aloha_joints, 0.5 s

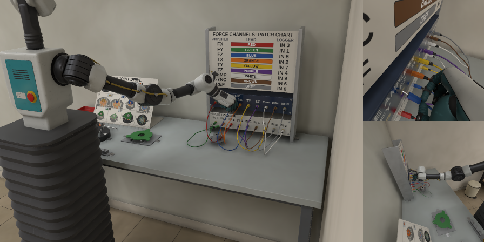R joints 52 24 35 -18 -59 88, 628 -586 152, 42 0 -91, -1 -100 0, 0, tips 17 37 107, 20 53 108, 6 45 64, -10 43 57, -22 41 52. Torso joints 439. Base. Camera -926 -1054 736, 84 41 -36, 42 -91 -5
[0.913, 0.428, 0.618, -0.309, -1.031, 1.543, 0.00, 0.017, 0.037, 0.107, 0.020, 0.053, 0.108, 0.006, 0.045, 0.064, -0.010, 0.043, 0.057, -0.022, 0.041, 0.052, 0.439, 0.000, 0.000, 0.000]

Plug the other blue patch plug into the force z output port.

[0.837, 0.451, 0.776, -0.248, -1.056, 1.540, 0.00, 0.018, 0.043, 0.104, 0.020, 0.047, 0.105, 0.006, 0.045, 0.063, -0.010, 0.043, 0.056, -0.021, 0.041, 0.052, 0.439, 0.000, 0.000, 0.000]
